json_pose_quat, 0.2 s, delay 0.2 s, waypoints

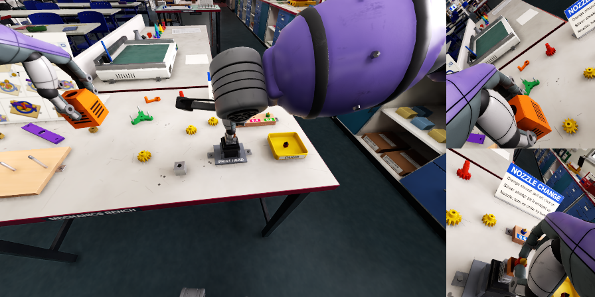R 508 23 95, 8 0 -100, 100 -5 8, 3, tips 18 33 106, 19 59 108, 6 44 68, -10 40 60. L 426 320 207, 0 0 -100, -97 -24 0, 45, tips 16 -18 125, 24 -78 126, 6 -78 125, -10 -44 55. Camera 196 9 378, 66 8 -75, 12 -99 0
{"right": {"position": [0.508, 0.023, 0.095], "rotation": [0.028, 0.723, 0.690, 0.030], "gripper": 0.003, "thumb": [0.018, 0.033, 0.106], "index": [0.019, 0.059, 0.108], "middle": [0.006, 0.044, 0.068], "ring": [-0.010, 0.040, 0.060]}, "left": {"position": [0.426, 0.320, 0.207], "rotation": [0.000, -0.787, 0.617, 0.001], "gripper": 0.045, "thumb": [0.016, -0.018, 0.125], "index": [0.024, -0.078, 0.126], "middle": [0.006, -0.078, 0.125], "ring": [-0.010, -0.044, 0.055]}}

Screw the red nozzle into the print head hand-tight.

{"right": {"position": [0.505, 0.023, 0.094], "rotation": [0.041, 0.941, 0.336, 0.014], "gripper": 0.000, "thumb": [0.019, 0.041, 0.102], "index": [0.020, 0.051, 0.103], "middle": [0.006, 0.044, 0.065], "ring": [-0.010, 0.041, 0.057]}, "left": {"position": [0.427, 0.319, 0.207], "rotation": [0.000, -0.784, 0.621, 0.001], "gripper": 0.029, "thumb": [0.017, -0.038, 0.121], "index": [0.023, -0.068, 0.124], "middle": [0.006, -0.069, 0.123]}}
